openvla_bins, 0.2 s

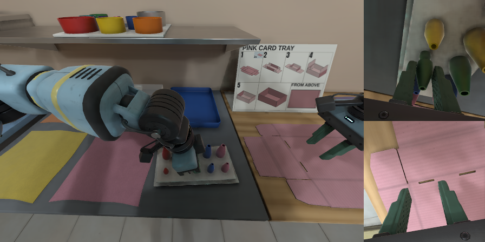R 375 73 329, -1 71 70, 2 -70 71, 38. L 40 127 354, 35 66 66, -6 -69 72, 22. Base. Head 2 44. Camera 393, 0 -72 -70

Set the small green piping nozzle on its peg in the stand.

128 128 128 128 128 128 88 128 131 131 128 128 128 42 128 128 128 128 128
